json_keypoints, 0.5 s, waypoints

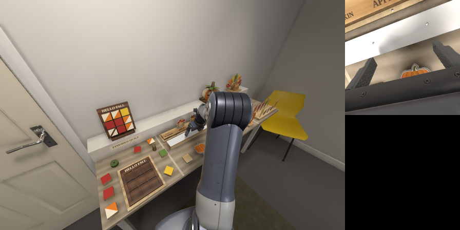R 547 -163 91, 28 9 -96, 26 -97 -2, 108. Base. Camera 25 130 664, 78 -21 -59, -26 -96 0
{"arm": {"points": [513.9, -174.3, 205.9, 530.7, -101.4, 92.3, 563.4, -225.2, 89.9]}, "base": [0.0, 0.0, 0.000]}

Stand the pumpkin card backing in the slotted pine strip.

{"arm": {"points": [531.0, -175.5, 183.0, 484.4, -118.4, 68.7, 511.6, -243.6, 66.9]}, "base": [-0.1, -0.1, 0.000]}
